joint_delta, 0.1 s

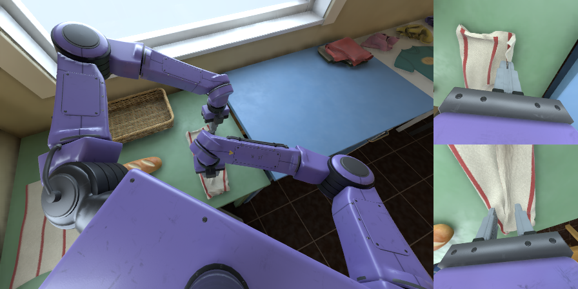R joints 70 -4 86 102 34 113 36, 272 134 839, 0 0 -100, 55 -83 0, 36. L joints 112 43 49 108 77 81 80, 453 213 847, -9 8 -99, 72 -68 -13, 2. Torso joints 728. Base. Head 26 62. Camera 108 28 1425, 42 20 -88, 43 -90 0

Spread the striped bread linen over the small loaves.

L485468506467511511492503
